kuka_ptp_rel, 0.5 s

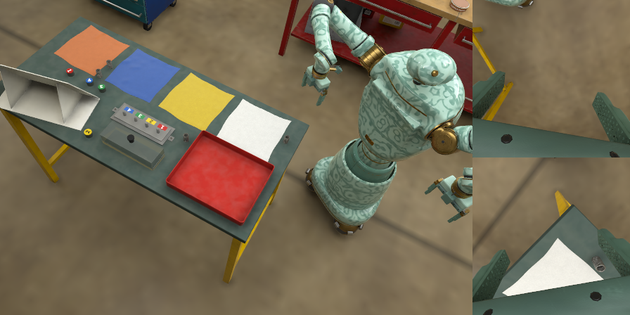R joints 147 57 -120 128 145 -100 95, 390 -241 1021, 0 0 -100, 0 100 0, 110. L joints 37 143 -22 124 163 -91 33, 301 432 1097, 0 0 -100, 0 100 0, 110. Torso joints 247. Base. Camera 1298 532 2271, -31 -42 -85, -88 46 9

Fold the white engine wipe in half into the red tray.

R: PTP_REL {A1 0.06, A2 -0.09, A3 0.03, A4 0.06, A5 0.04, A6 0.03, A7 0.11}
L: PTP_REL {A1 0.13, A2 -0.04, A3 -0.16, A4 -0.01, A5 -0.04, A6 -0.03, A7 -0.08}
SET_base({forward 12.7, left -129.0, turn_left 11.33})
